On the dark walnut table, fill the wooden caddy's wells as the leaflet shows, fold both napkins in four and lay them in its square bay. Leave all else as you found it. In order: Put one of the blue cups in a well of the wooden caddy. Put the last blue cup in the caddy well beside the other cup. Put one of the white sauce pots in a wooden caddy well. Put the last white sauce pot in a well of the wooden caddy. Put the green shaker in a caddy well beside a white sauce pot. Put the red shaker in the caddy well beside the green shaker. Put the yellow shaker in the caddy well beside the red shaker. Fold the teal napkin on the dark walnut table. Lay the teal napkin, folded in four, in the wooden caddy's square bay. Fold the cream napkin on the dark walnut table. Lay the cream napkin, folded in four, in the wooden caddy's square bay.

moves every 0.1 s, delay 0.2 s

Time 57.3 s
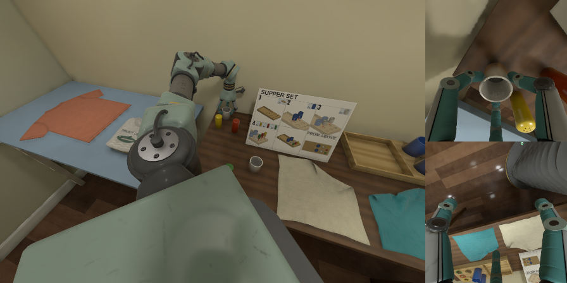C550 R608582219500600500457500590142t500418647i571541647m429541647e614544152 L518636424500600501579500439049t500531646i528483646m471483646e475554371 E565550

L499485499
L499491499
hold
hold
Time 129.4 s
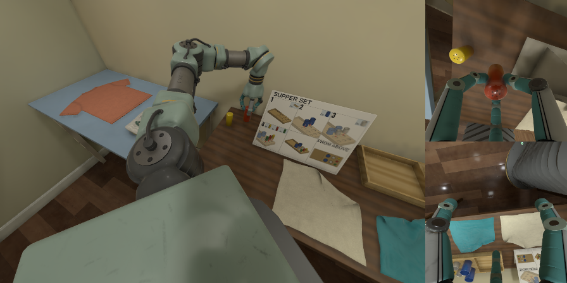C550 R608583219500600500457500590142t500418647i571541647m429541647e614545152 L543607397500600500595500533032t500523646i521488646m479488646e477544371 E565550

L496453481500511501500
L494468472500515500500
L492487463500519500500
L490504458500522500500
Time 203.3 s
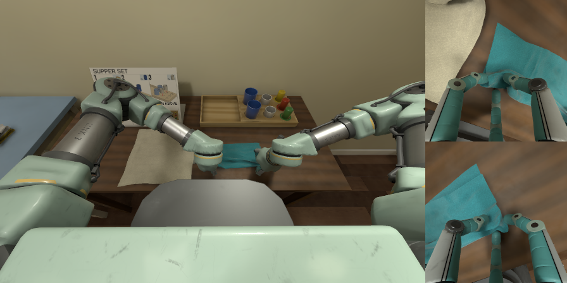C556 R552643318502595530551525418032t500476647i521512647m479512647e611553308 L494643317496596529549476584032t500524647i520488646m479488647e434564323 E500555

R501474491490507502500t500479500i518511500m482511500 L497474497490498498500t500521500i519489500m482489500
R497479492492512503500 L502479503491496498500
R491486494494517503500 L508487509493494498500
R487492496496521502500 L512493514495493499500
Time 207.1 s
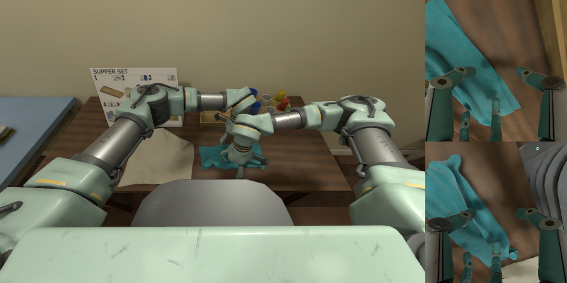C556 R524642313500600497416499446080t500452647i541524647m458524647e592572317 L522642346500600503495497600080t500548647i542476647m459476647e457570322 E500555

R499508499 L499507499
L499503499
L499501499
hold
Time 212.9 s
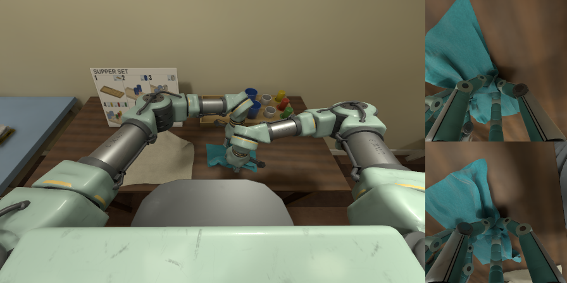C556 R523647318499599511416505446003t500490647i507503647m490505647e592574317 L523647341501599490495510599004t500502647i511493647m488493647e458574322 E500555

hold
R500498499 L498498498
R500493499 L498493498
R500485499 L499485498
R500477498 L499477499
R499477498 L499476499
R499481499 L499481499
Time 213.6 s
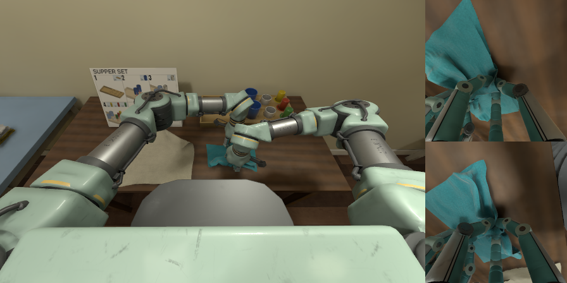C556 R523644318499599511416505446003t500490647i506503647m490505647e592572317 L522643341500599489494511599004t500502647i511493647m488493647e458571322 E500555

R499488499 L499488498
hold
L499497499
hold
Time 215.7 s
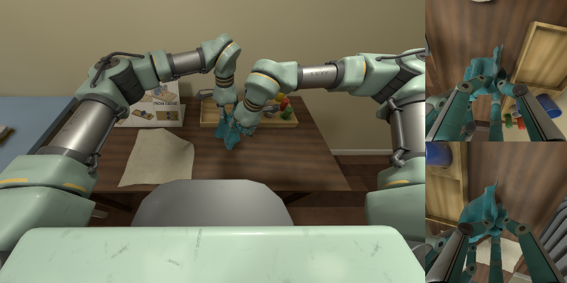C556 R525608341492598519473516405002t500490647i507502647m491505647e598541316 L510607356509600500430506571004t500502647i511493647m488492647e441551325 E500555

R496488538511480496500 L486487525510480496500
R496490539512480495500 L487490526512481495500
R496492541513481494500m520489486 L489492527513481494500
R496493542514482493500 L490493528514482493500
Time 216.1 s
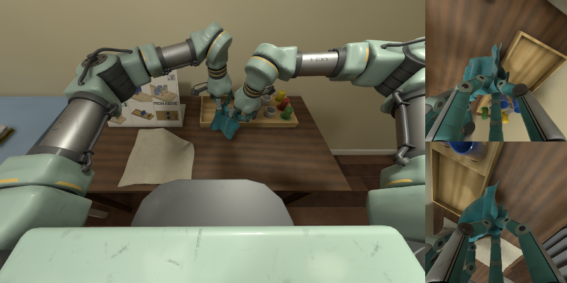C556 R524604353490596526498526403002t500490647i507502647m491505647e596538316 L505602365512599513415504553004t500502647i511493647m488492647e436551324 E500555

R496494542515483493500 L490494528515482493500
R496494543516483494500 L491495528515483494500
R496495543516483494500 L491496529516483494500
R497496544516484494500 L492497531516484494500
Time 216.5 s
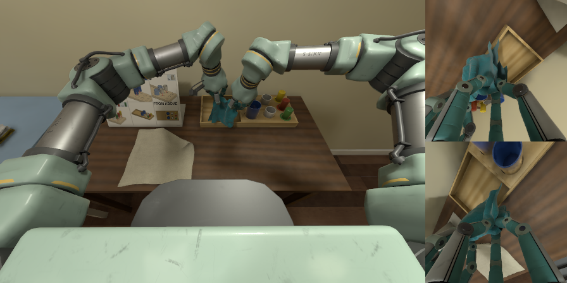C556 R523602368490592538519540410002t500490647i507502647m491505647e592537318 L502600375514594531406503535004t500502647i511493647m488492647e432553323 E500555

R497498546516485494500 L493499535516485494500e498507499
R498500549517488494500 L494502539517488494500e501503500
R498504553518490495500 L495505545518490495500e507504501
R498506556519493495500 L497508549518493495500e511509501
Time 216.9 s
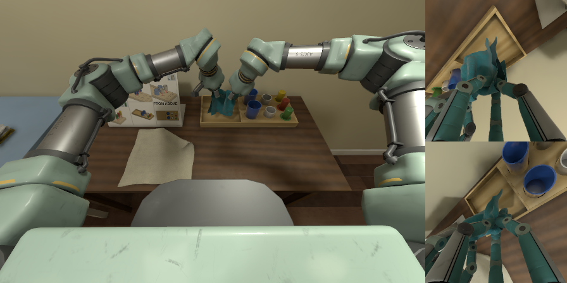C556 R521601384487584552538553424002t500490647i508502647m491505647e589539319 L499599386513586549402504518004t500502647i511493647m488492647e431555323 E500555

R499509558519495496500 L498510553519495496500e517511502
R499511559520496496500 L499513555519496496500e522516502
R500513558519496497500 L499515555519496496500e525522500
R499514554518496497500i478490485 L500516551518497497500e529530498
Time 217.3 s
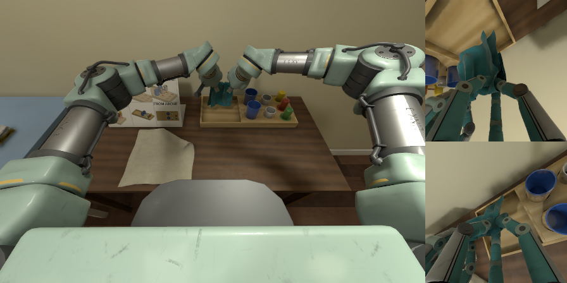C556 R521604403486573567546565440002t500491647i508502647m491505647e583547322 L498603404512573567401506510004t500502647i510493647m488492647e434558324 E500555

R500520542514497498500 L499522539514497498500e530534497
R500527528510498498500 L499528525510498499500e526532496
R500530509505499499500 L499532508504499499500
R499530494500500500500 L499531493500500499500
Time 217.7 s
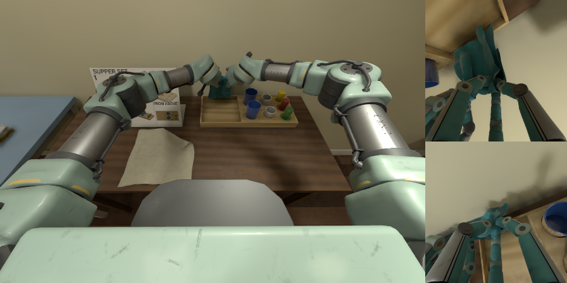C556 R520609420485560579551573454002t500491646i508502647m491505647e576557324 L498608420511560579401508508004t500502647i511493647m488492647e443567323 E500555

R500525479495500500500 L500526479495500499500
R500520469491500500500 L499520469492500500500
R500517463489500500500 L500516463489500500500
R499515461488500500500e511493497 L499515460488500500500
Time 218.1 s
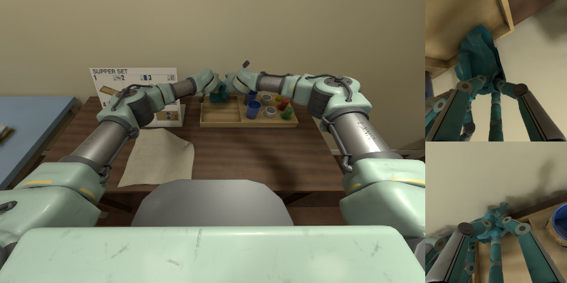C556 R520619419485560578552572454002t500491646i508502647m491505647e577562323 L498619419511560579401509507004t500502647i511493647m488492647e441572322 E500555

R500516461488500500500e509494498 L500516461488500500500
R500517462488500500500 L499517462488500500500
R500519465489501500500 L500519465489500500500
R500521468490500500500 L499521468490500500500
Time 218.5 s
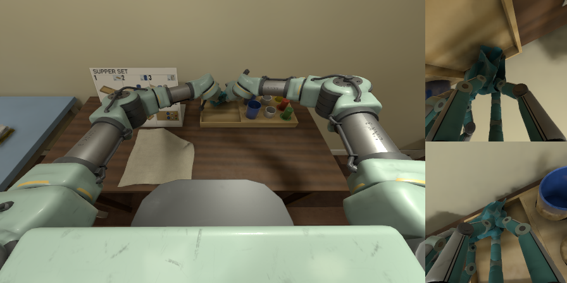C556 R521625407485570570552566445002t500491646i508502647m491505647e582560323 L498625406511570571401510506004t500502647i510493647m488492647e436573321 E500555

R499523472491500500500 L499523472492500500500
R500522477493500500500 L499522477493500500500
R500519482494500500500 L500518482494500500500e501506499
R500513487 L499513488
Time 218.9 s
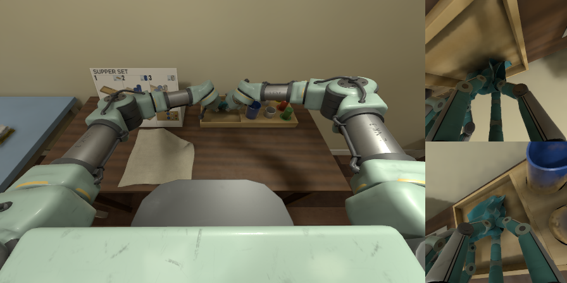C556 R521632397485577562552559438002t500491646i508502647m491505647e584562322 L498632396511577563401511505004t500502647i510493647m488492647e433575320 E500555

R500507492 L500507492497500500500
hold
hold
hold
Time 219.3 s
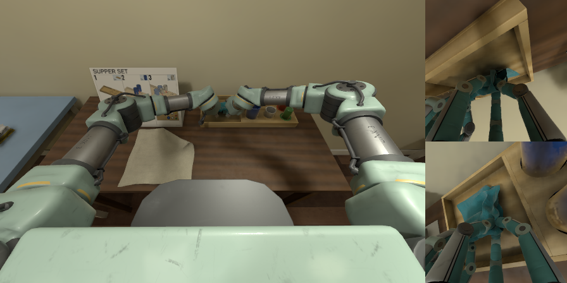C556 R521637393485580558552557436002t500491646i508502647m491505647e584564321 L498637392511580559401511504004t500502647i510493647m488492647e433576320 E500555

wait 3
L500498499
hold
hold
R499498496497500499500 L500498496498500500500
R499498493494500499500 L500498493495500500500
R500497489489500500500 L499497489489500500500
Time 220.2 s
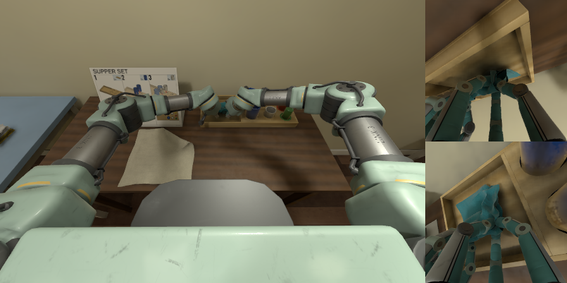C556 R521637393485580558552556436002t500491646i508502647m491505647e584563321 L499637392511580559401511504004t500502647i510493647m488492647e433575320 E500555

R500497485485500500500 L499497486485500500500
R500497486485500500500 L500497486485500500500
R499498488488500500500 L500498487488500500500
R499498492493500500500
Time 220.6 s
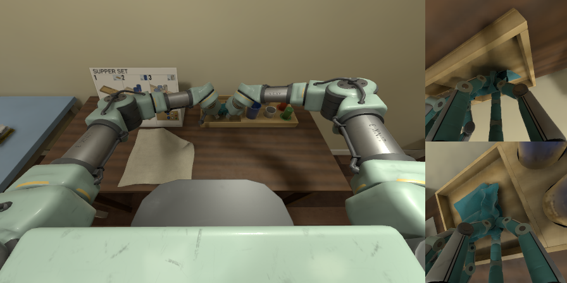C556 R521637389486587548552548429002t500491646i508502647m491505647e583560322 L499637389511587548401511503004t500502647i510493647m488493647e434573321 E500555

R499498495496500500500 L499498496496500500500
hold
hold
hold
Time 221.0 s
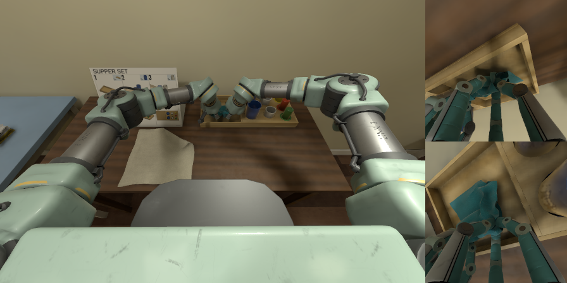C556 R521637387486590540552541425002t500491646i508502647m491505647e582559322 L499637386512591541401512502004t500502647i510493647m488493647e435572322 E500555

hold
Rt500512493i482491488m517491489 Lt500487492i483511489m518511488
Rt500501497i495499495m505498495 Lt500502497i495504495m507504494
Rt500488500i510508499m491506499 Lt500519499i508497499m494497498
Rt500484500i515511500m486509500 Lt500523500i512494500m490494500
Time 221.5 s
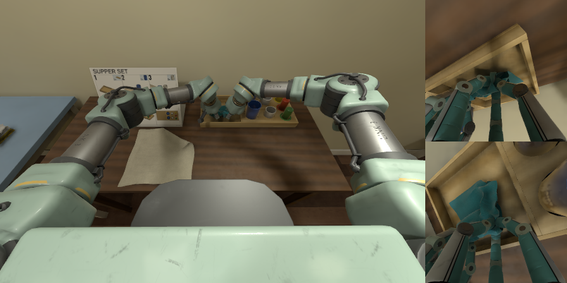C556 R521637387486591540552541425003t500490646i508502647m491505646e582559322 L499637386512591540401512502004t500503646i511493646m487493647e435572322 E500555

Rt500484501i516511501m485509501 Lt500521501i513492502m488492502
Rt500492500i509506501m491505501 Lt500510500i508495501m493495501
Rt500498500 Lt500503500
Lm499500500
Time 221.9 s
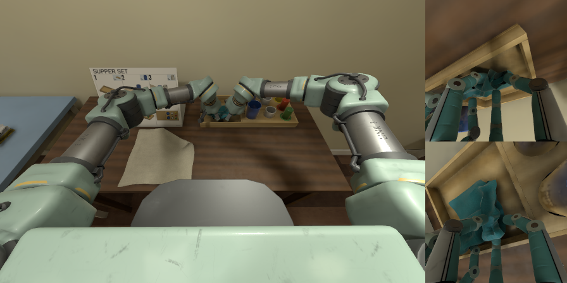C556 R521637387486591540552541425037t500473646i522513646m477513646e582559322 L499637386512591540401512502037t500527646i523487646m478487647e435572322 E500555

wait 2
R501494497499500499500 L498494497i499500500
R503489495498500499500t500495500i505502500m496502500 L497489495498500501500t500505500i504498500m496497500
R505478492495500498500t500491500i508504500m492504500 L495478492495500502500t500509500i508496500m492495500
R506470488492500498500 L493470488492500502500
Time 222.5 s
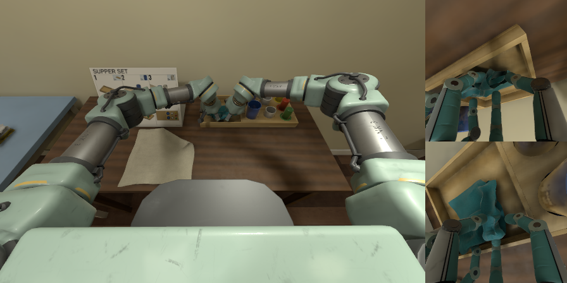C556 R521636386486591539552540425039t500472646i524514647m476514646e582558322 L498636386511591540401512502040t500528646i524486646m476486646e435571322 E500555

R503466481491500498500 L489466481491500503500
R500467472491500499500 L485467472490500503500
R494473462493499501500i501501500e509476496 L478473461491500503500
R489479455494499503500e511482495 L472479453492500502500
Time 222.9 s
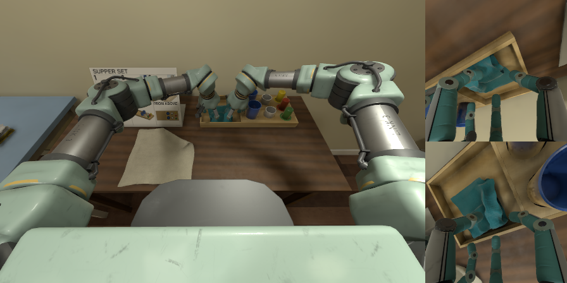C556 R523626381488594531553532421055t500464646i530517647m469518646e584550322 L495626380509595531400509501056t500536646i531482646m469482647e432563323 E500555

R482485452495499504500e509490496 L466486448493499502500
R476490453496499505500e505498498 L462491447493499502500
R467495459497499505500e493502503 L459497449493499502500
R459501465497499505500 L456502451494499502500
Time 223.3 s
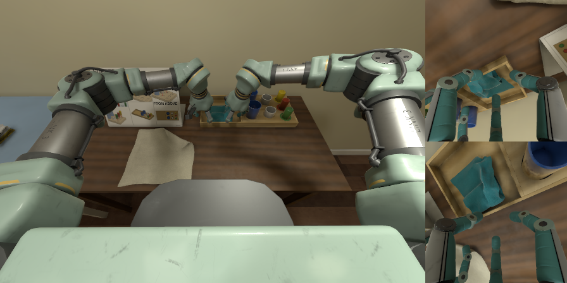C556 R518621366484595525552530420055t500464646i531518647m469518646e588545321 L486621365507597523400507499056t500536646i531482646m469482647e419558320 E500555

R450505472497500504500 L454506453494499502500
R445507477497500504500 L451509455494499501500
R441508481497499504500 L450511456494500501500
R440509482497499505500 L449512456495500501500
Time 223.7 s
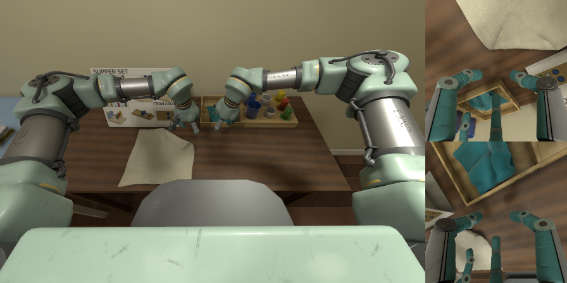C556 R503622356479595522551530419056t500464646i531518647m469518646e580548324 L471623349505598517400505498056t500536646i531482646m469482647e403558314 E500555

R440510482497499505500 L450512456495500502500
R441510482498499505500 L450512456495499502500e457500467
R441510482498500505500 L451511457494499502500e457500464
R441510482498500505500 L450511457494499502500
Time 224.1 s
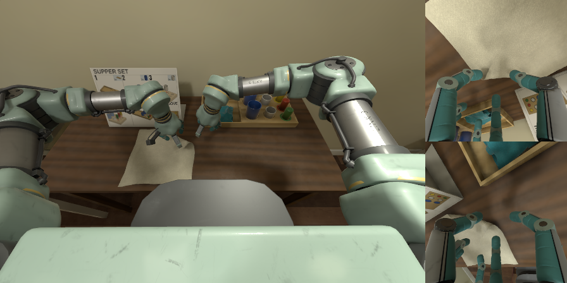C556 R484626350475595518551529419056t500464646i531518647m469518646e566553327 L455627334503599512400504498056t500536646i531482646m469482647e388560303 E500555

R441510482497500504500 L450511457495499502500
R442510482497499504500 L450512457495499502500
R444509483498499504500 L452512458495499502500
R448509483498499505500 L456510461495500501500
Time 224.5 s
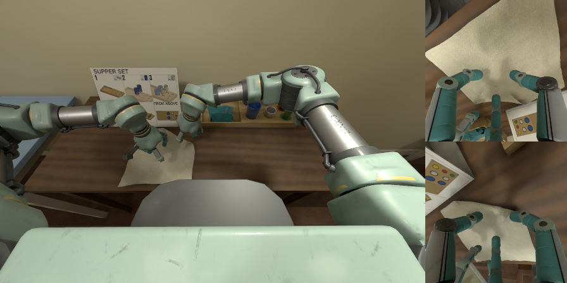C556 R464630344470594515550529418056t500464646i531518647m469518646e550559327 L438631320502600506400502496056t500536646i531482646m469482647e374560289 E500555

R459507487 L465508468496500501500
R472505490499500503500 L475505477
R485501495 L487502487
R494500497 L495500494
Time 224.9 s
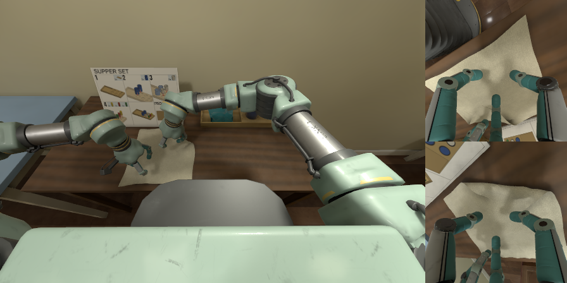C556 R449633340466593513549529418056t500464646i531518647m469518646e538563325 L426635309501600501400501496056t500536646i531482646m469482647e366560275 E500555

hold
hold
hold
hold
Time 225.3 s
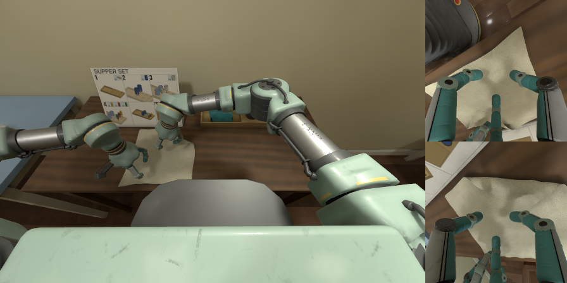C556 R447633339466593513549529418056t500464646i531518647m469518646e536564325 L424635308500600501400500496056t500536646i531482646m469482647e365560273 E500555

R501498499
R502498499
R503498499 L502499499
R503498499
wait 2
R501498499
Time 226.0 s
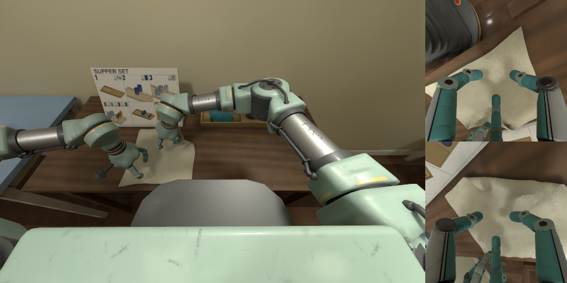C556 R448633339466593513549529418056t500464646i531518647m469518646e537564325 L424635308500600501400500496056t500536646i531482646m469482647e365560273 E500555

hold
R501499499
R501501498 L501502500
R500505498 L501507500
R499512497 L501516501
R498519497 L501523501
R499521497 L501524501e505510506
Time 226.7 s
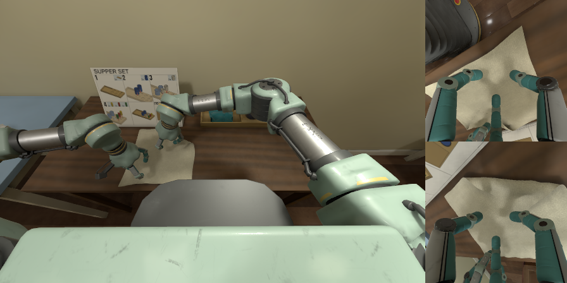C556 R447634339466593513549529418056t500464646i531518647m469518646e536565325 L424637308500600501400501496056t500536646i531482646m469482647e365562274 E500555

R500521498 L501521499
R501516498 L501515499
R501510498 L501510499
R501505499
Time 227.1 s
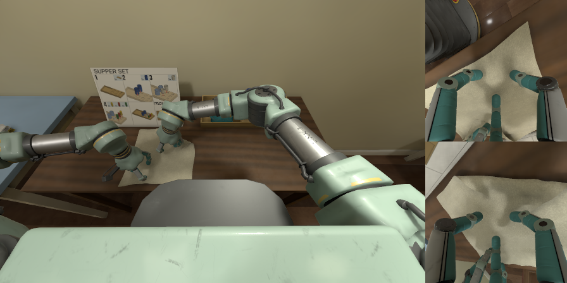C556 R447641339466593513549529418056t500464646i531518647m469518646e535570323 L424645308500600501400500496056t500536646i531482646m469482647e367565275 E500555

L501501499
hold
hold
hold
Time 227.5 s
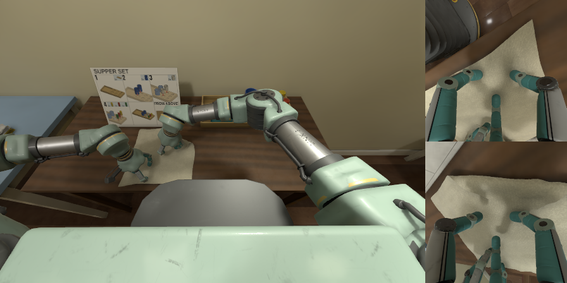C556 R447643339466593513549529418056t500464646i531518647m469518646e535571323 L424647308500600501400500496056t500536646i531482646m469482647e367565275 E500555

L501499499
R501499498 L501500499
R501500499
L501501499
hold
Li500499501
hold
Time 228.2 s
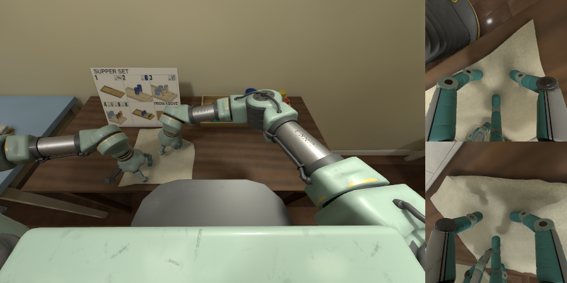C556 R447644339466593513549529418056t500464646i531518647m469518646e535571323 L425647308501600501400501496056t500536646i531483646m469482646e367565275 E500555

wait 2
R501499499 L501500499i500498501
R501500498
hold
R503500502
R506499508
R510499514 L501499499
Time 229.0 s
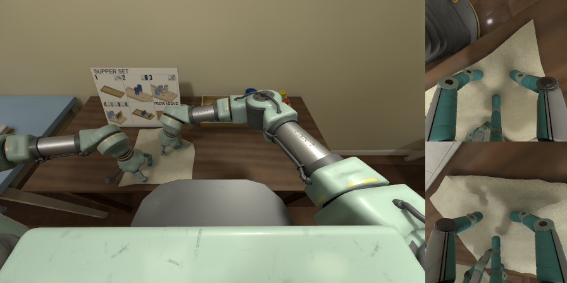C556 R447644339466593513549529418055t500464646i531518646m469518646e535572323 L425647308501600500400501496056t500536646i531483646m469482646e367565275 E500555

R512499517
R513500518 L501500500i501497501
R513500517
R512500517i502500500
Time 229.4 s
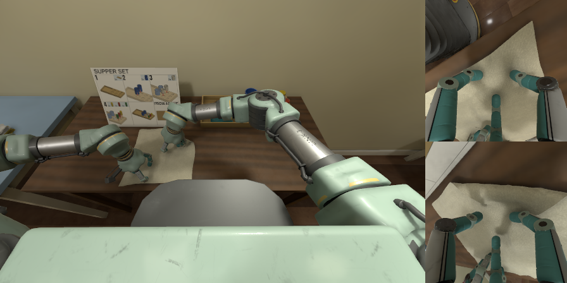C556 R450644344466593513549529418055t500464646i530518646m469518646e537571324 L425647308501600501400501496056t500536646i531482647m469482646e367565275 E500555

R512499517i503501501 Li501498501
R512499518
R513500518i504501501
R513500518i504501501
